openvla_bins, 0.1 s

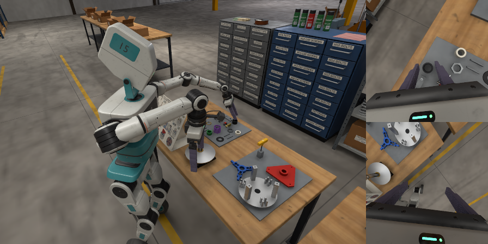R 59 139 872, 5 83 56, -26 55 -80, 128. L 417 -46 1704, 44 81 38, -32 54 -77, 53. Base. Camera 1789, -5 -83 -56

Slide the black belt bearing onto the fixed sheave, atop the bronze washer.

128 128 128 128 128 128 255 129 133 131 128 128 128 105 128 128 128
